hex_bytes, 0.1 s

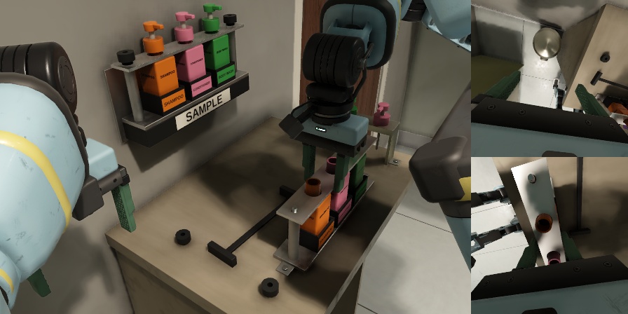R 129 397 542, 0 100 0, -79 0 61, 45. L -195 330 330, 0 100 0, 61 0 79, 110. Base. Camera 1309, -3 54 84, 100 6 0

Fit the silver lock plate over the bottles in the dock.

80080080080080080079B800800800800800800000800800800
